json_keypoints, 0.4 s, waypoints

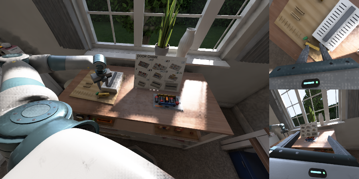R 280 -444 315, 77 63 -7, 57 -73 -38, 128. L 418 499 112, 3 26 -97, 92 -37 -7, 46. Base. Head 30 50. Camera 119 39 651, 56 32 -76, 49 -87 0
{"right": {"points": [187.2, -520.3, 323.1, 237.7, -390.2, 342.9, 321.5, -498.2, 286.2]}, "left": {"points": [414.4, 468.4, 228.2, 448.5, 486.7, 109.9, 387.3, 511.4, 114.6]}, "base": [0.0, 0.0, 0.000], "head": [0.516, 0.865]}

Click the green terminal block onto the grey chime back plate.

{"right": {"points": [186.9, -520.1, 323.2, 237.4, -390.0, 343.1, 321.2, -498.1, 286.4]}, "left": {"points": [380.3, 530.0, 215.3, 414.2, 572.9, 103.5, 348.1, 574.1, 103.5]}, "head": [0.514, 0.865]}
